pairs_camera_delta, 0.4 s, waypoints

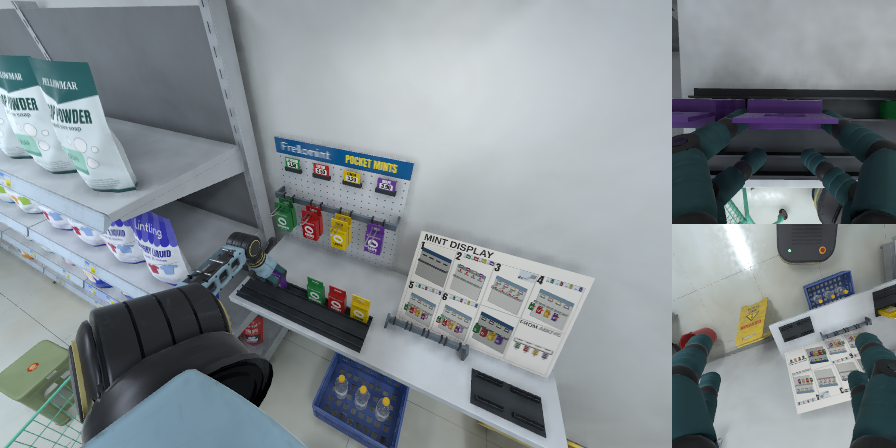R 349 116 126, 0 77 64, -70 -46 54, 112, tips 19 -66 131, 19 66 131, -19 66 131, -19 -66 131. L -217 179 847, 13 55 83, 91 27 -32, 50, tips 19 34 131, 19 -33 131, -19 -23 130, -19 23 129. Base. Head 45 40. Camera 762, 0 -77 -64

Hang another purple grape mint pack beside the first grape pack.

R: position x=+0 y=+0 z=+0 thumb thumb_x=+0 thumb_y=+0 thumb_z=+0 index index_x=+0 index_y=+0 index_z=+0 middle middle_x=+0 middle_y=+0 middle_z=+0 ring ring_x=+0 ring_y=+0 ring_z=+0 | L: position x=+0 y=-19 z=-16 grip=-16 thumb thumb_x=+0 thumb_y=-10 thumb_z=-1 index index_x=+0 index_y=+14 index_z=-2 middle middle_x=+0 middle_y=+3 middle_z=+0 ring ring_x=+0 ring_y=-3 ring_z=+0 | base forward=+0 left=+0 turn_left=+0.0 | head pan=-0.1 tilt=+0.0
